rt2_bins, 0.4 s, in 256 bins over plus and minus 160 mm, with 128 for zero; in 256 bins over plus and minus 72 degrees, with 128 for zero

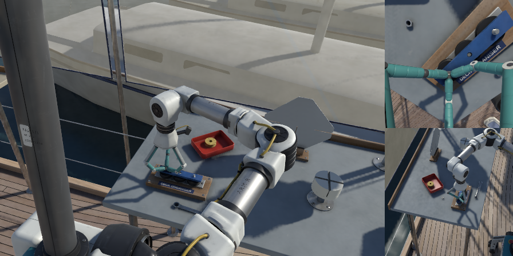R 539 -5 30, 0 0 -100, -97 -22 0, 7, tips 0 -9 165, 9 5 167, -9 5 167. Camera -216 -291 855, 77 20 -61, 28 -96 4

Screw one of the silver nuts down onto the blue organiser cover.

0 128 128 128 128 128 44 255 128 128 128 128 128 128 128 128 128
